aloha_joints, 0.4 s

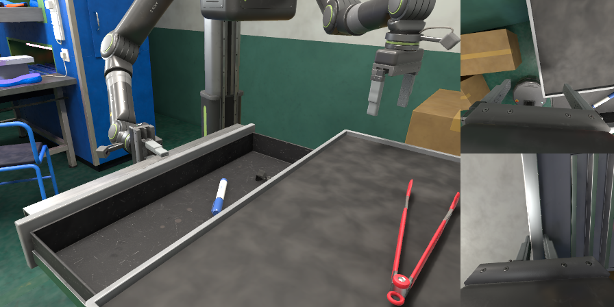R joints -28 32 75 6 44 115, 346 -481 64, 100 8 0, 0 0 -100, 24. L joints 61 -18 44 -3 -101 28, 621 -55 194, 0 0 -100, 0 -100 0, 110. Torso joints 879. Camera 992 -764 394, -73 54 -41, 59 81 2
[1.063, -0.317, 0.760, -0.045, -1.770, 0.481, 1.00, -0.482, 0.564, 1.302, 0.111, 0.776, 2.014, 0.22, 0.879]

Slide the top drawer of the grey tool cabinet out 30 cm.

[1.062, -0.316, 0.759, -0.045, -1.768, 0.480, 1.00, -0.546, 0.586, 1.303, 0.143, 0.836, 2.007, 0.00, 0.879]
